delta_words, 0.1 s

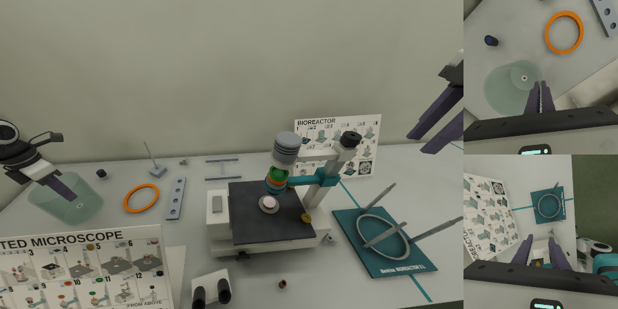R 435 212 280, 0 100 0, -23 0 -97, 42. L -551 459 296, 1 100 0, 91 -1 -41, 5. Base. Head 2 42. Camera 1364, 0 67 74, 100 0 0

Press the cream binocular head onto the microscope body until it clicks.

R right 1 near 1 L left 1 down 2 near 3 tipleft 1 close 1 B500500500
